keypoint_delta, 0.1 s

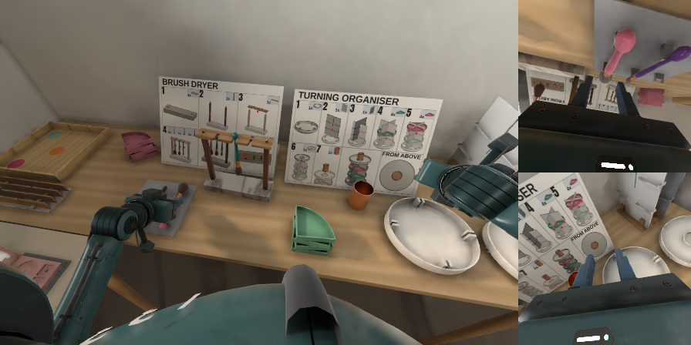R 405 364 342, 45 57 68, 83 2 -56, 37. L -252 514 392, 14 63 76, -98 -1 19, 42. Base. Head 10 46. Camera 576, 0 72 70, 100 0 0

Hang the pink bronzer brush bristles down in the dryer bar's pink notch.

R500500500 L498502499498501498499499502 B500500500 E499499
